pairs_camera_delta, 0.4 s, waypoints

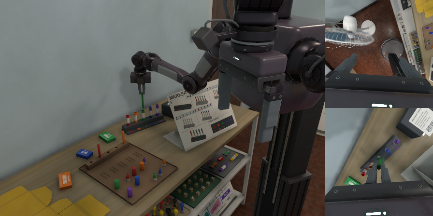R -116 -92 1606, 3 80 59, 100 1 -7, 10. L 138 15 485, 1 90 44, -34 -41 84, 110. Base. Camera 1647, -1 -90 -44

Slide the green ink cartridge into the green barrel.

R: position x=-3 y=+8 z=+4 grip=-10 | L: position x=+0 y=+0 z=+0 | base forward=+0 left=+0 turn_left=+0.0
